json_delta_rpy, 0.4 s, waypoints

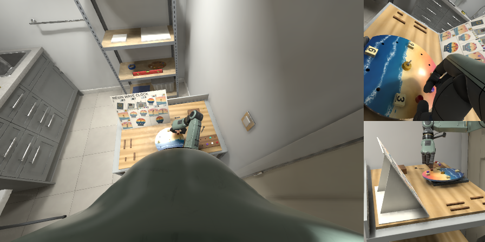R 548 9 74, 0 0 -100, 19 98 0, 10, tips 22 35 128, 24 74 131, 8 54 76, -13 52 68. Base. Camera 100 -3 968, 53 -2 -85, -4 -100 0

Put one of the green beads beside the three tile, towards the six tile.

{"arm": {"position": {"x": -38.3, "y": -72.3, "z": 6.0}, "rotation": {"roll": 0.1, "pitch": 0.0, "yaw": -27.5}, "grip": 0.08, "thumb": {"thumb_x": -0.1, "thumb_y": 2.0, "thumb_z": 1.1}, "index": {"index_x": -0.3, "index_y": 1.5, "index_z": 0.0}, "middle": {"middle_x": 0.0, "middle_y": -0.9, "middle_z": 12.7}, "ring": {"ring_x": 0.1, "ring_y": -3.3, "ring_z": 12.1}}, "base": {"forward": -0.1, "left": 0.0, "turn_left": 0.0}}
